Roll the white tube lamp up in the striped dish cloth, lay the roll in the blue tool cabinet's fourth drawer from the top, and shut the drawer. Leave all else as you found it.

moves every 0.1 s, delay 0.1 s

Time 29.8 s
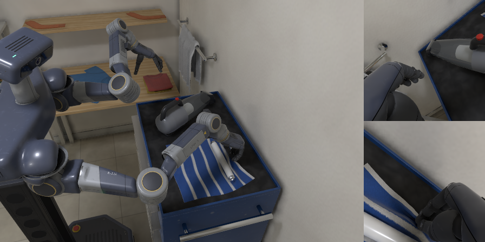C540 R552710446500600500597500525000t513546624i520552626m504551626r487547622l472549609e479671377 L463665538500600500403500476096t515512623i521394624m504394625r487393622l472396602e448643467

hold
hold
Rt503505498i500494498m500498498r500502500l500501500
Rr500504500l500504500
Rt503506498
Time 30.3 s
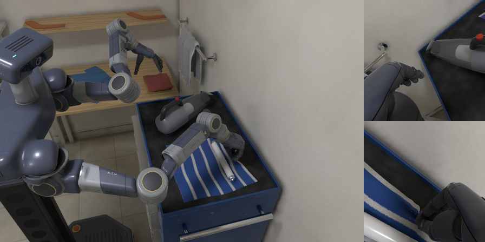C540 R552710446500600500597500525000t513546624i520552626m504551626r487547622l473549609e479671377 L463665538500600500403500476096t515512623i521394624m504394625r487393622l472396602e448643467

Rt503511496i500491497m500496498
Rt502507497i500493497m500497498
Rt501500500i500497499m500499500
Rt501499500m500499500
Rt501500499
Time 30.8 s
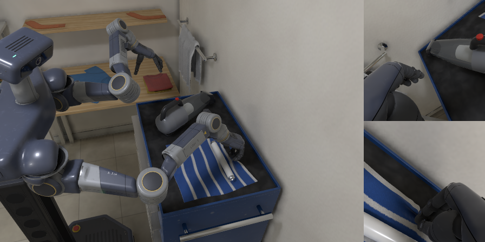C540 R552710446500600500597500525000t514545624i522552626m504551626r487551622l472553609e479671377 L463665538500600500403500476096t515512623i521394624m504394625r487393622l472396602e448643467

Rt501500499i500498499
Rt501501499
Rt501502499i500498499
hold
R499499501t500497500i500502500m500504500r500504500l499504500
